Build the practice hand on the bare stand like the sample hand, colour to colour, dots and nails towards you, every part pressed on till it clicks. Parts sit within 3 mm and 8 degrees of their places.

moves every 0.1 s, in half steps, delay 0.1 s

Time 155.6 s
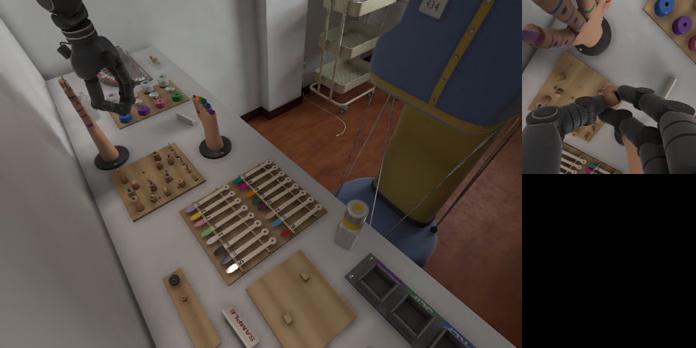C549 R405602401499600509535492593000t500487674i515519678m485496673e462488483

R509512536504536500500e499508513
R509516536503536499500e494520518
R508520535504536498500
R509524533504536498500t500525487
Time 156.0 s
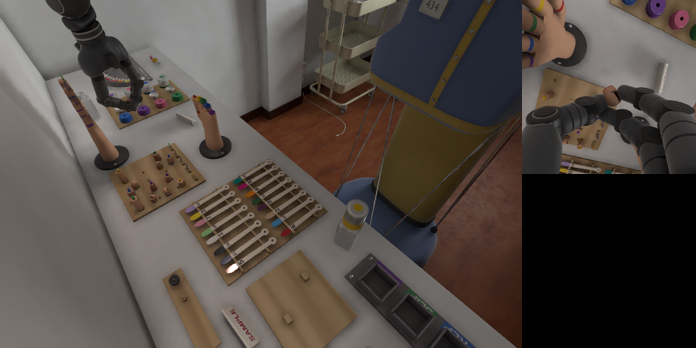C549 R407605409502599511559490580000t500487674i515519678m485496673e463488487

R509528533503536499500
R508532535503536499500
R509536533503536499500
R508544530503536499500
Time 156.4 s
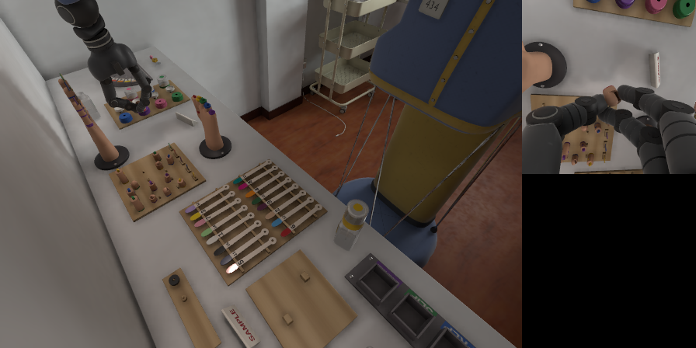C549 R408612416506599512579488560000t500487674i515519678m485496673e461494492

R507552527504534498500
R505562524504534498500e488544505
R504572516503532499500e487548502
R505574512503524499500e488548497
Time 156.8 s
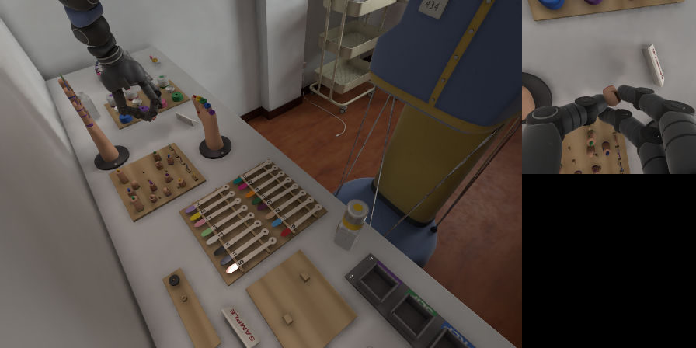C549 R409625422511599512592485537000t500487674i515519678m485496673e459502496

R504570505500512500500
R504552500499504502500i500468484m500486492
R504534500
R503518499
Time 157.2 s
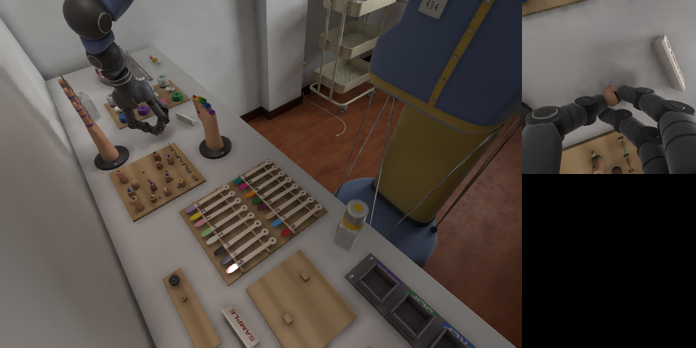C549 R409640423512599511595485529000t500487674i515519678m485496673e457511495

R503510499
R503504499
R503500499500500500500
hold
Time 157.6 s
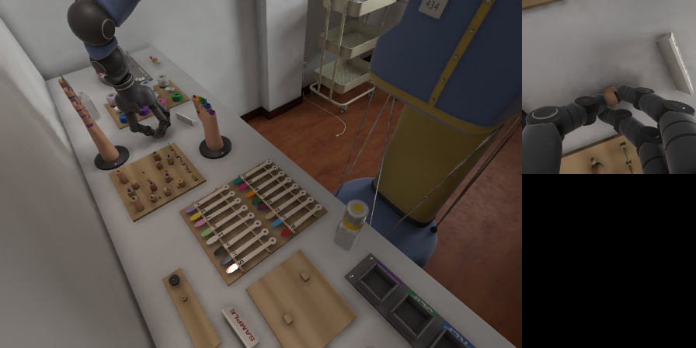C549 R409642423512599511595485529000t500487674i515519678m485496673e457513495

hold
Rt500513494i500483493m500493496
Rt500499500i500499500m500499500
Rt500499500i500501500m500501500
Rt500498500i500502500m500503500
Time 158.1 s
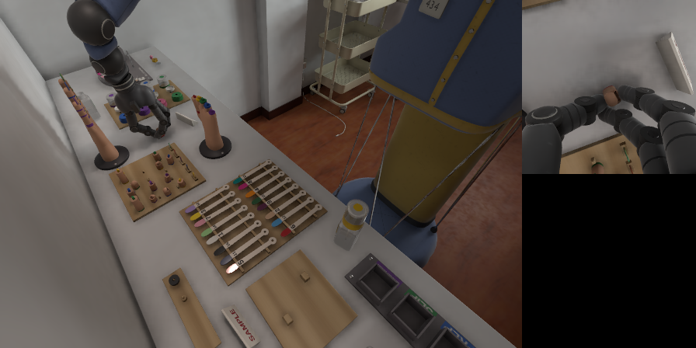C549 R409642423512599511595485529000t500486675i515520678m485496674e457513495

Rt500497500i500503500m500504500
Rt500494501i500505500m500512502
Ri500505500m500519503
Rt500496501i500501500m500518503
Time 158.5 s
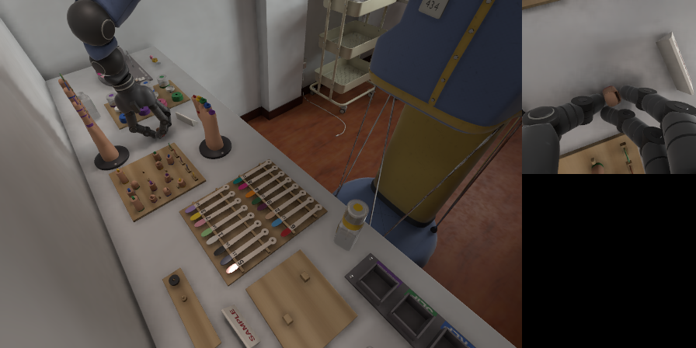C549 R409643423512599511595485529008t500482675i515524678m485501674e457513495

Ri500497500m500513503
Rt500498501i500495500
Rm500504501
R506494501i500498500
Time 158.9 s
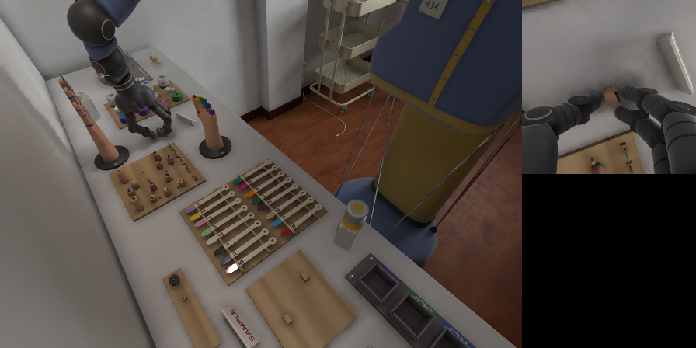C549 R409642423512599511595485529021t500478676i515523678m485520678e457513495

R508488502
R506476501
R503462499500496500500
R503454499500492500500
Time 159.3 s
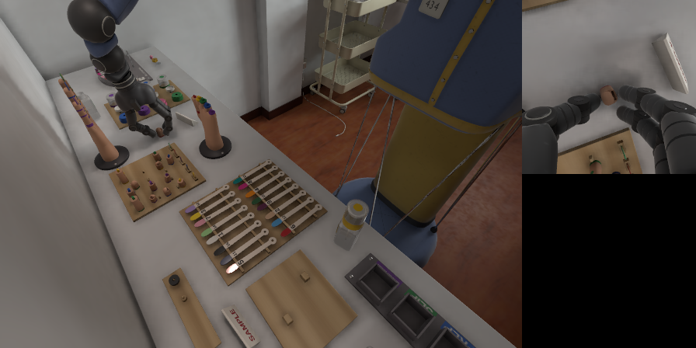C549 R410640424512599511595485529022t500477677i515522678m485522678e457512496

R503456499497484501500
R502468501496474502500e506480506
R501480503496468502500e505482503
R501486503496466502500e504488505
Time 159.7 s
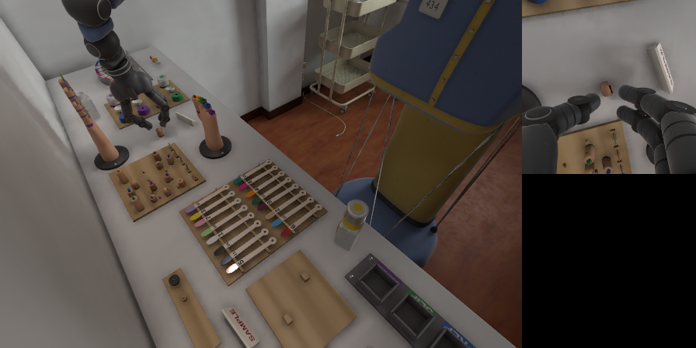C549 R410632424510599511590487540022t500477677i515522678m485522678e459507499

R501490503496464502500e503492506
R501496503495464501500
R498498503495464501500
R500500504495466501500
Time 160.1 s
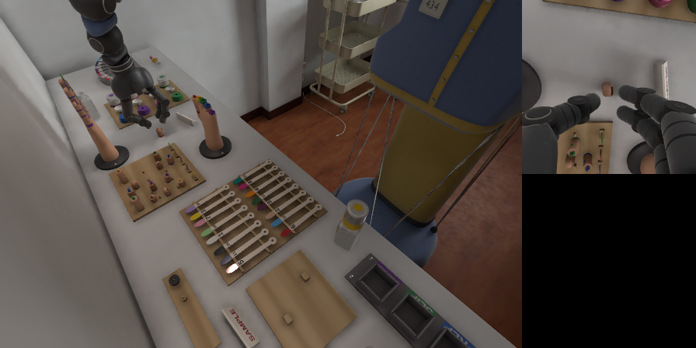C549 R409631424506599509576490564022t500477677i515522678m485522678e460504501

R501500503495466501500
R500502504495464501500
R500504504495464501500
R501506503493466500500e500522521
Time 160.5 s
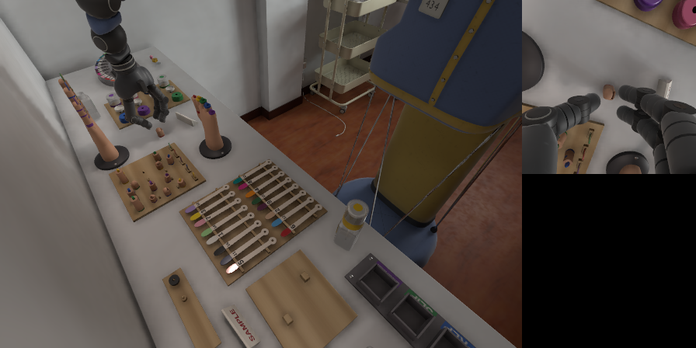C549 R408632425503600507557493582022t500477677i515522678m485522678e461503504

R501506503494466499500e498530520
R500510504496468500500
R500508500497476501500
R503500499497488501500
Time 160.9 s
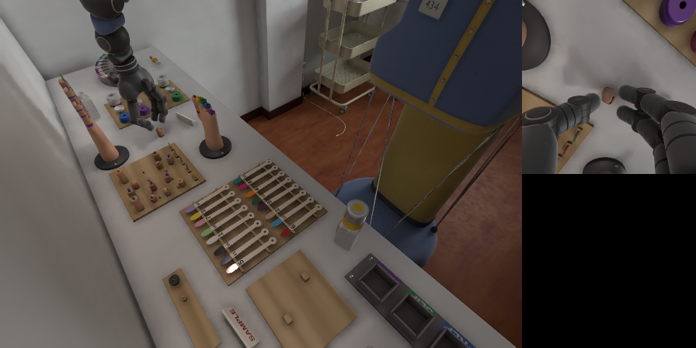C549 R408634426502600503534496594022t500477677i515522678m485522678e461507508

hold
R503496499500500500500
hold
R503500499500508500500
